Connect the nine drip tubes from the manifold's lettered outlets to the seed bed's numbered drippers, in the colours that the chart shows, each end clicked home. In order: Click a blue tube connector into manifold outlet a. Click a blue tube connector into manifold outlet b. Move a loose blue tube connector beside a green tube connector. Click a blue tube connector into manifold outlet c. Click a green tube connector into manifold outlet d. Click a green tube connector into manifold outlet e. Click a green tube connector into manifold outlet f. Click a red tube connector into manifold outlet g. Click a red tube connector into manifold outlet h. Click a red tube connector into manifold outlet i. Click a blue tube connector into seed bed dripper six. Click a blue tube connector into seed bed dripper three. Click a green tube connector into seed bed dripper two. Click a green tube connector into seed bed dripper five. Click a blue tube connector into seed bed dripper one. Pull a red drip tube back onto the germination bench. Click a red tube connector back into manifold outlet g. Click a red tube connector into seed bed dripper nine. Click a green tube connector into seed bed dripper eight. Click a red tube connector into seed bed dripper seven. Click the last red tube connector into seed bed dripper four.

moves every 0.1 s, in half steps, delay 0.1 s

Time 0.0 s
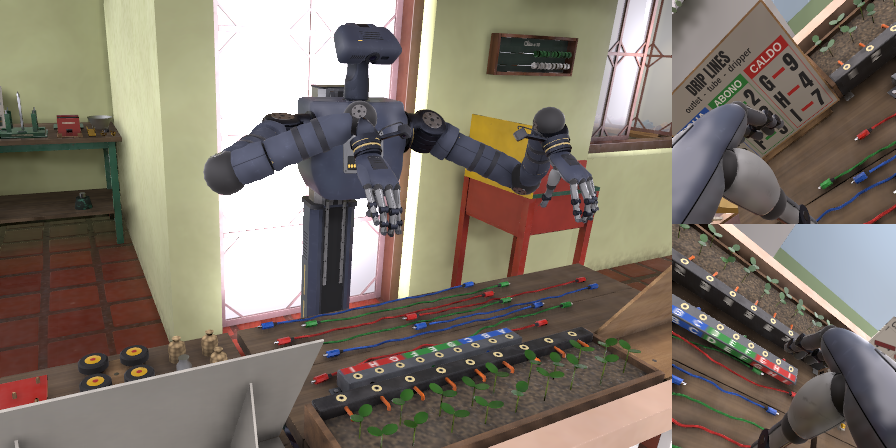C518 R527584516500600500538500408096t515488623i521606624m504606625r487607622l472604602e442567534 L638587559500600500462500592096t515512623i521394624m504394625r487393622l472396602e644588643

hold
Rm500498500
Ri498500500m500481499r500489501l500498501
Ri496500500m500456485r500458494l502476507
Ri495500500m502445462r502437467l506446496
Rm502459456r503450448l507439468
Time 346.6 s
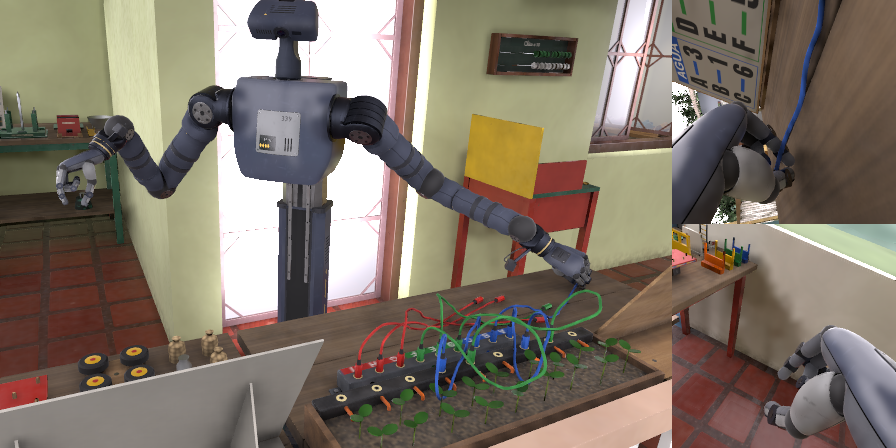C518 R341597569505592461416483448015t515525624i515568626m506543574r490540566l479539559e365610662 L670647582563572529451509587003t513466624i517440625m506457572r490459562l478461557e574595644

Lm500500502
Lt500505500r500500502
hold
Lt501503499r500500502
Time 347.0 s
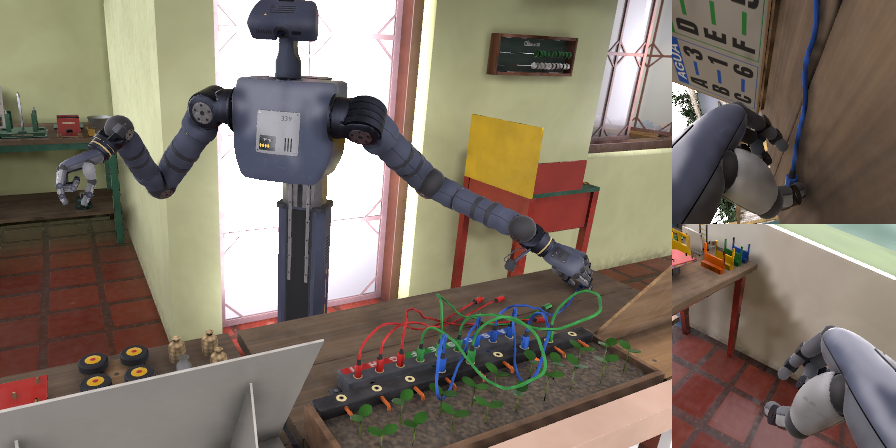C518 R341597569505592461416483448015t515525624i515568626m506543574r490540566l479539559e365610662 L670647582563572529451509587024t514480625i515426625m506456574r490459564l478461559e574595644

Lr500501501
L501498502t501501500
L503486503r500501501
L507470502t501498500i500502500
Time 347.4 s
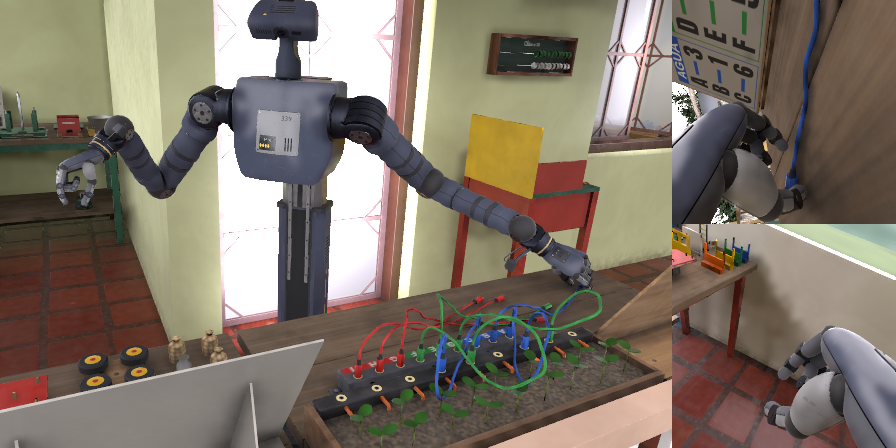C518 R341597569505592461416483448015t515525624i515568626m506543574r490540566l479539559e365610662 L670646582563572529451509587026t515482624i515426625m506456574r490459565l478461559e574595644

L511454503t500495500i500504500
L514446507e507482511
L510462506t500496500i500503500e501496504
L502486501t500497500i500503500
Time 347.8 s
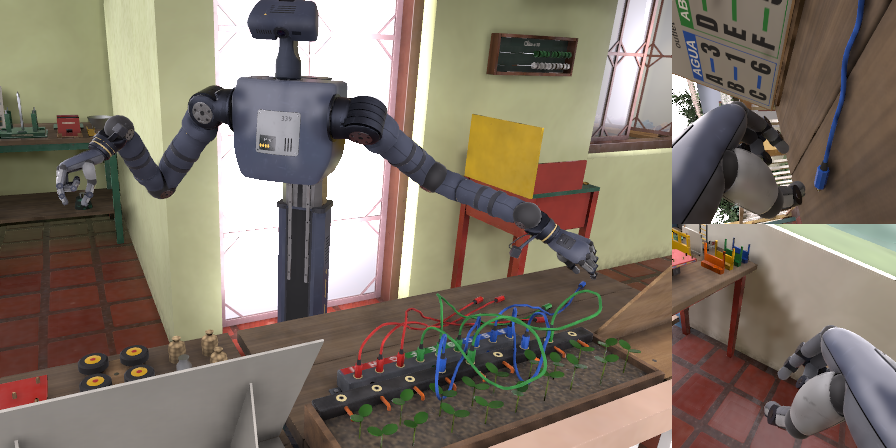C518 R341597570505592461416483448015t515525624i515568626m506543574r490540566l479539559e365610662 L673636583563572529451509587020t515478624i516429625m506456574r490460566l478461559e576591647

Lt500497500
Li500503500
Li499501500
L501502502499496498500t500497499i500503499
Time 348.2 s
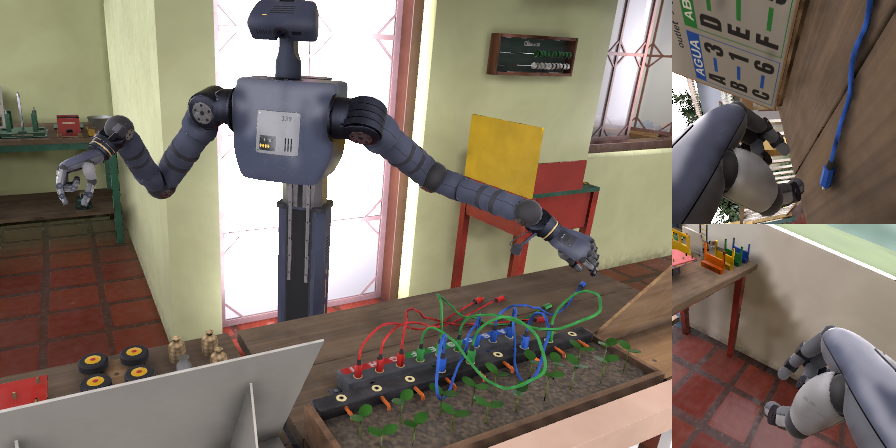C518 R341597569505592461416483448015t515525624i515568626m506543574r490540566l479539559e365610662 L673636583563572529451509587016t515475624i516432625m506456574r490460566l478461559e576591647

L503508505501482498500t499500500i499500500
L506514507503472497500t500497500i500503500
L505518505505470497500t500493499i501507499m500500497r500500497l501499498
L505518505505468497500t500500501i500499500m500500501r499500500l501500500
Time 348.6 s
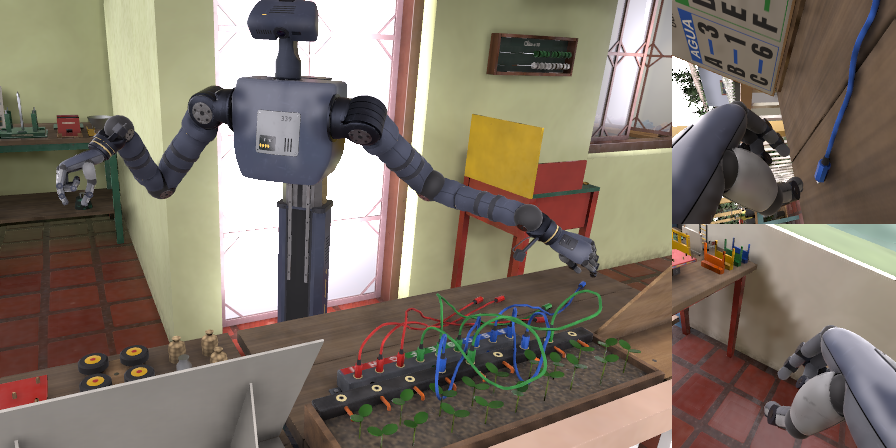C518 R341597569505592461416483448015t515525624i515568626m506543574r490540566l479539559e365610662 L674638585559571539439508579013t515473624i515434625m506457574r490460566l478461559e574596642

L506516507503468497500t500503501m500500501
L504516507503474497500i499495501r500500502
L501522504502486499500t500502500l500500501
L500526500
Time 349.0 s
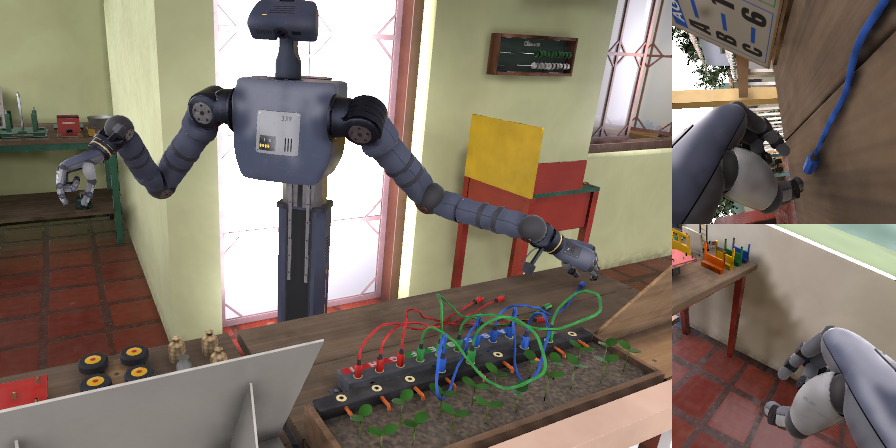C518 R341597569505592461416483448015t515525624i515568626m506543574r490540566l479539559e365610662 L674642587551569552424508564015t515474625i515432625m506456574r490460566l479461559e573603632

L500528500
L500528500
L500522500
L500518500
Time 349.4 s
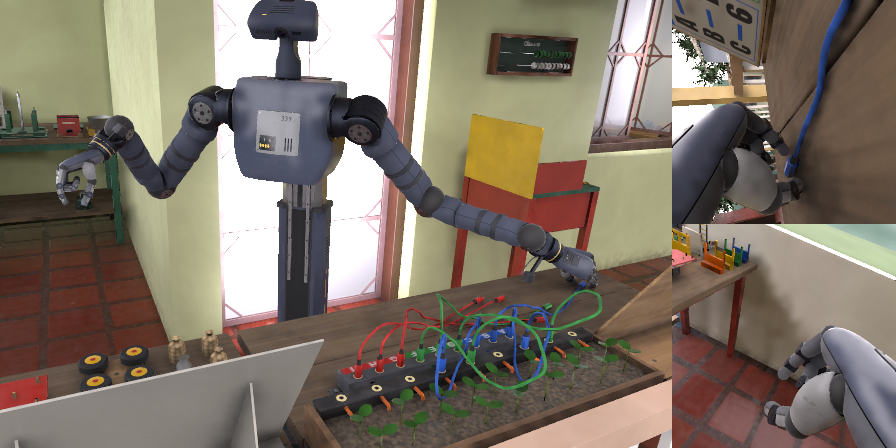C518 R341597570505592461416483448015t515525624i515568626m506543574r490540566l479539559e365610662 L674647587551568552424508564015t513474624i515432625m506456574r490460566l479461560e572605629

hold
L501512504t505497501i500502500
Lt505495500i500505500
Lt505494500
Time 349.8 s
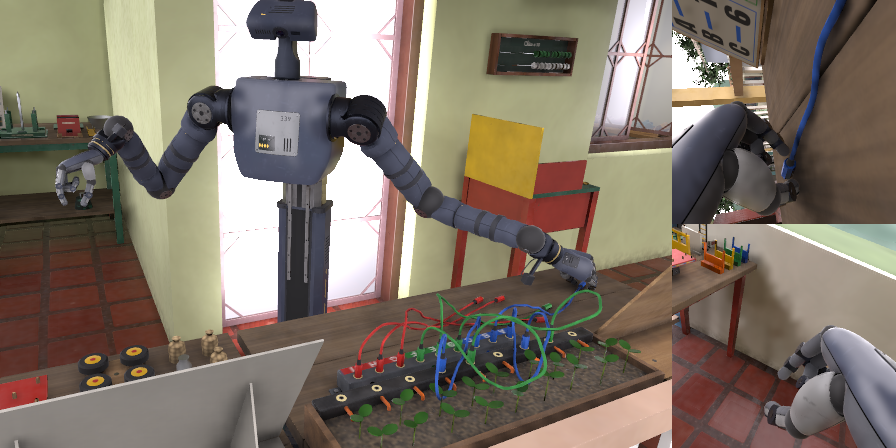C518 R341597570505592461416483448015t515525624i515568626m506543574r490540566l479539559e365610662 L674648586551568552424508564014t510474624i515432626m506456574r490460566l479461560e572606629

Lt505493500i501506500
Li501507500
Lt505494500i501508499
Lt504494500i501509499
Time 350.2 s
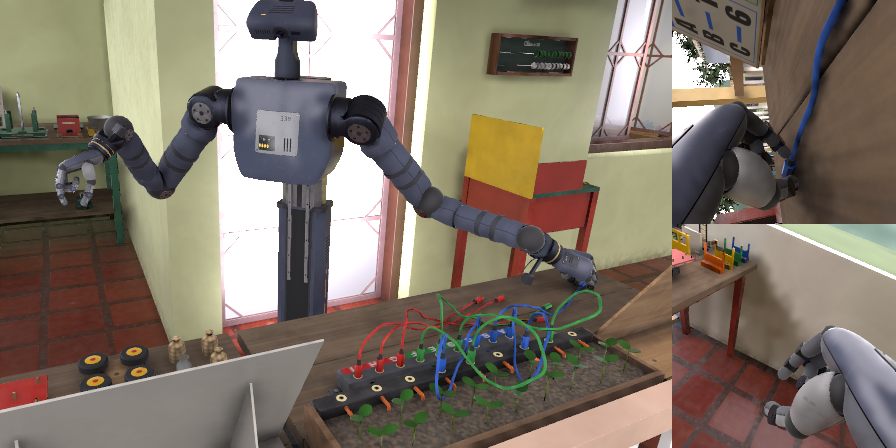C518 R341597570505592461416483448015t515525624i515568626m506543574r490540566l479539559e365610662 L674648586551568552424508564009t511469624i515435627m506457574r490460566l479461560e572606629

Lt504494500i501510499
Lt504494500
Lt504494500i502511499
Lt504498499
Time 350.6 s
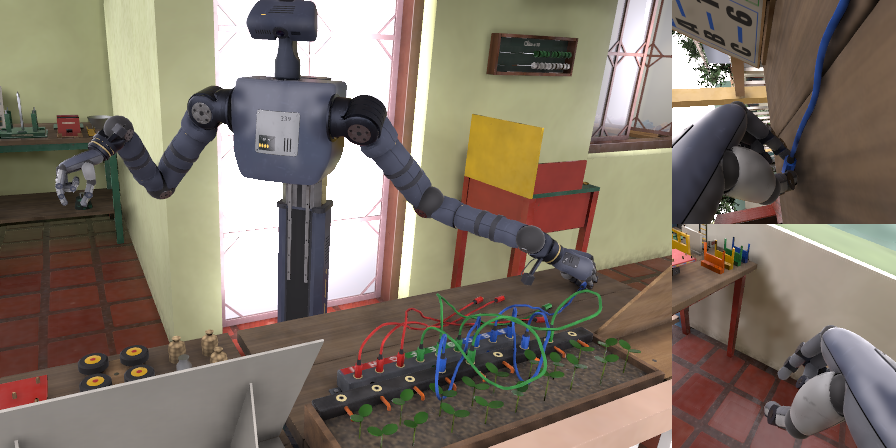C518 R341597570505592461416483448015t515525624i515568626m506543574r490540566l479539559e365610662 L674648586552568552424509564002t512465625i515438627m506457574r490460566l479461560e572606629

Lt504494498i502513496m500500499r500500499l500500499
Lt504489496i503517494m500500497r500500497l501500497
Lt504485495i503519493
Li503518493m500500497r500500497l501499497
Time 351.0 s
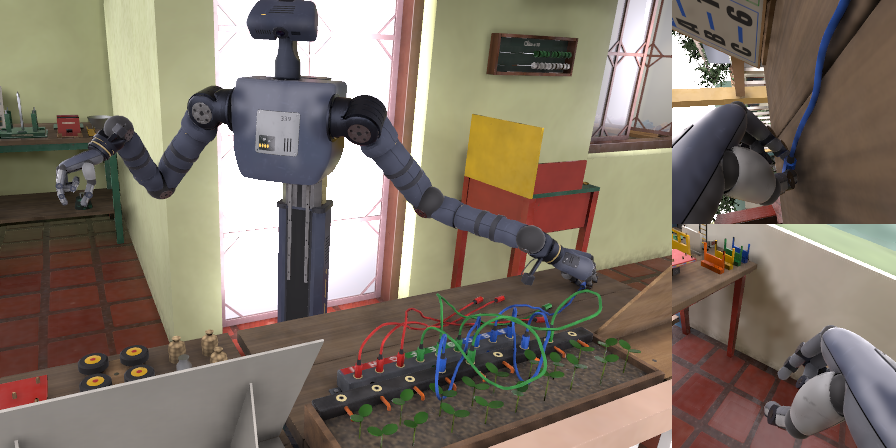C518 R341597570505592461416483448015t515525624i515568626m506543574r490540566l479539559e365610662 L674648586552568552424509564001t512464624i515440627m506456572r490460564l479461558e572606629

Li503519493m500500497r500500497l501500497
Lt503487496m500500497r500500497
Lm500500497r500500497l500500498
hold
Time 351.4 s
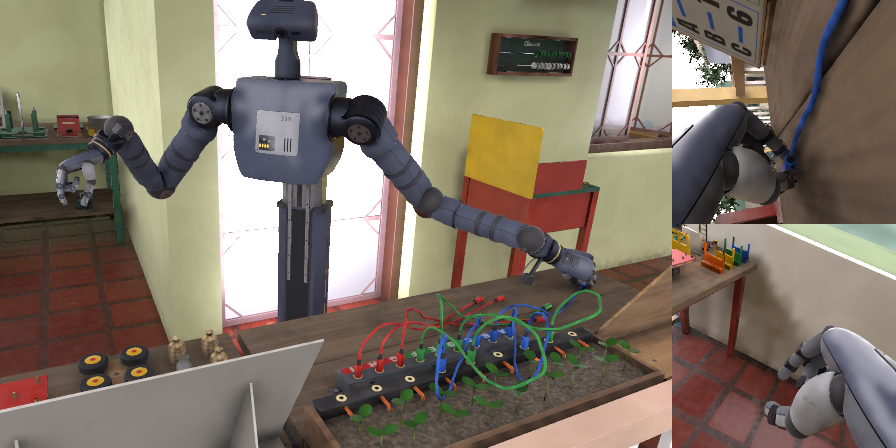C518 R341597570505592461416483448015t515525624i515568626m506543574r490540566l479539559e365610662 L674648586552568552424509564000t513463624i515440627m506456569r491460561l480461555e571606629

Lt503486496i503520493m500500497r500500497l500499498
L500502506498500507500t503484494i504523491m500500497
L502486506493500512500m500500497r500499498l500499498
L503458503488502518500t503483494m500500497
L505430497483504521500t503486496i503517494m500499498r499499499l500499499
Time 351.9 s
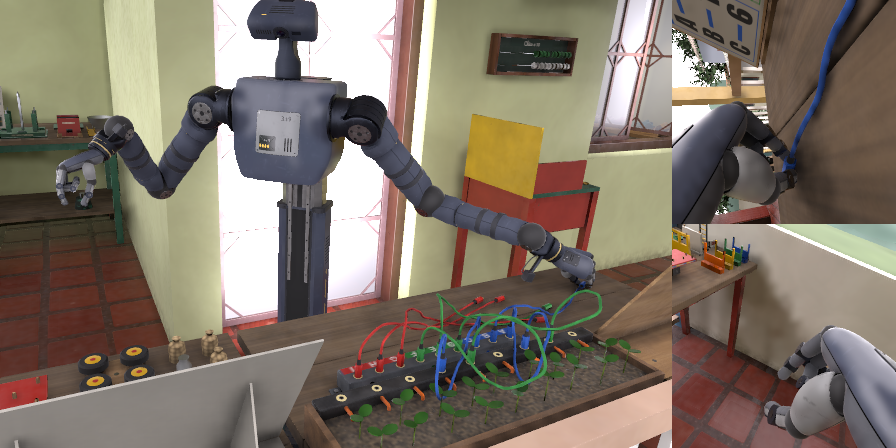C518 R341597569505592461416483448015t515525624i515568626m506543574r490540566l479539559e365610662 L674647587549571550424507564000t512464624i515441626m506456565r491460558l479460552e572605630

L505414488481504522500t503488496i502515495m500499498r499499499l500499499
L508406481481504522500t503488497i502513496
L511408472481504522500t503489497i502511497r500498499
L516410465481504522500
